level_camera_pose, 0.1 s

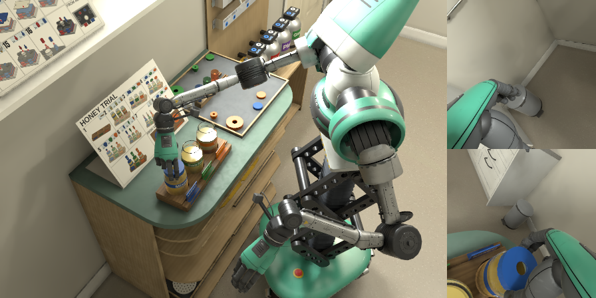R -177 1141 937, -1 100 1, 11 1 -99, 64, tips 15 8 125, 24 88 125, 6 88 125, -10 40 62, -21 40 56. L 71 1114 549, 1 100 -1, 79 0 61, 96, tips 15 12 123, 21 -106 124, 4 -106 125, -12 -107 122, -28 -104 102. Base. Camera 2083, 0 74 67, 100 1 0
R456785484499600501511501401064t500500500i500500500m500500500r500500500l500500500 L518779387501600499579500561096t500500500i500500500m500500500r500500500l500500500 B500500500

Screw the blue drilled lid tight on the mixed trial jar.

R456786485500600500488500401049t502529496i498483499m500484497r500500498l500500499 L518778388501600499579500561096
